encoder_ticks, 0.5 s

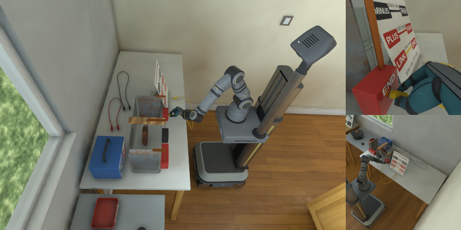R joints -9 25 17 117 97 -60 14, 527 36 900, 73 -4 -68, -6 -100 -1, 0, tips 9 32 103, 13 52 106, 5 38 53. Torso joints 492. Base. Camera 622 895 1906, -8 -65 -76, -100 5 7
1941,2331,2237,3377,3148,1362,2211,0,9,32,103,13,52,106,5,38,53,492,0,0,2048

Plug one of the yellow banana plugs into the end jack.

1941,2330,2237,3378,3146,1364,2211,8,10,26,103,13,58,106,5,38,54,492,0,0,2048
